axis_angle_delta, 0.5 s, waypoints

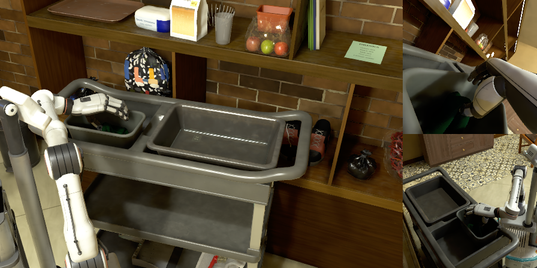R 305 547 959, 55 -3 -84, 83 -5 55, 79, tips 21 15 177, 30 116 178, 6 116 178, -18 117 173, -39 120 155. Camera 1 -1003 1933, 34 76 -56, 92 -40 2

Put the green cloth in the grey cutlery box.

position: 0.4 -0.1 9.1; rotation: -0.07 -0.93 0.36 6.8; gripper: 10.9; thumb: 0.0 -1.8 -0.1; index: 0.0 1.1 0.0; middle: 0.0 1.1 0.0; ring: 0.0 1.2 0.0; little: 0.0 1.1 -0.1
